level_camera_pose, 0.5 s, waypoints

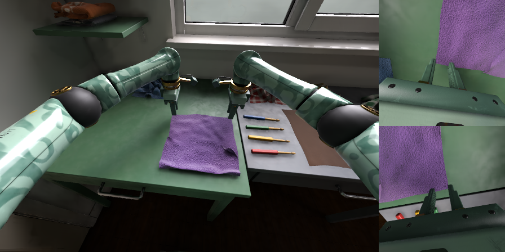R 180 395 430, -1 100 0, 9 0 100, 29. L -66 395 454, 2 100 0, -8 0 -100, 29. Base. Head 5 48. Camera 1198, 0 74 67, 100 0 0
R545599358499600500509500600029 L484599363502600500492500400029 B500500500 E500500

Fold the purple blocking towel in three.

R545606357500600501510499600029 L483606363501600501492501400029
